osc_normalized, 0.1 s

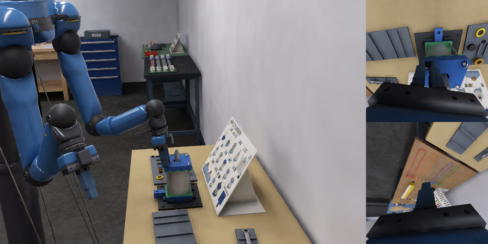R 383 -469 332, 40 -33 -86, 64 77 0, 0. L 496 56 186, 14 -1 -99, 6 100 0, 14. Base. Camera 740 -1365 843, -11 94 -32, 99 11 -3

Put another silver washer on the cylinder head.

[0.000, 0.000, 0.000, 0.000, 0.000, 0.000, 1.00, 0.000, 0.000, 0.000, 0.000, 0.000, 0.000, 0.76, 0.000, 0.000, 0.000]
